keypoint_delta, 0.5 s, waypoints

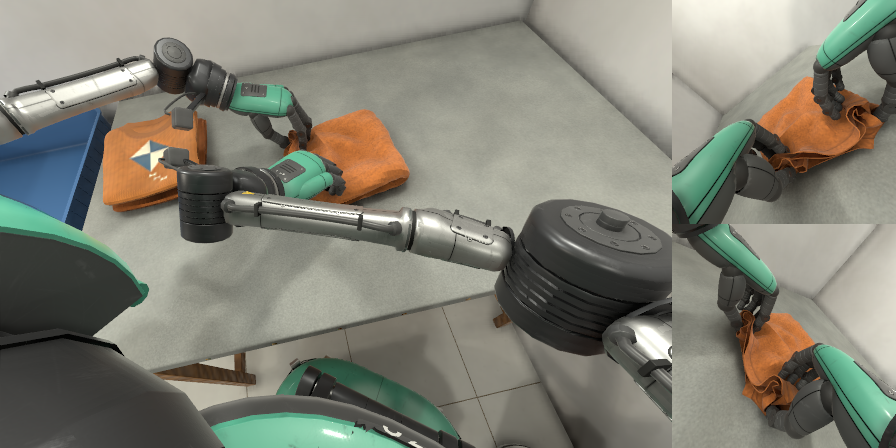R -78 397 291, 10 98 19, 60 -21 77, 38, tips 17 22 124, 21 74 125, 3 76 126, -13 75 122, -28 76 109. L -111 398 412, 27 96 -3, -96 26 -10, 1, tips 18 -41 123, 22 -58 126, 5 -57 125, -13 -51 122, -27 -52 109. Base. Head 24 49. Camera 1218, -7 86 51, 100 8 0

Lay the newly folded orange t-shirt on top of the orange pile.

R497505494530490539484503480t502540484i499476494m501485495r500493500l501493500 L501503500503499500495502499t504463477i497526488m500513494r500500500l500500500 B500500500 E500500
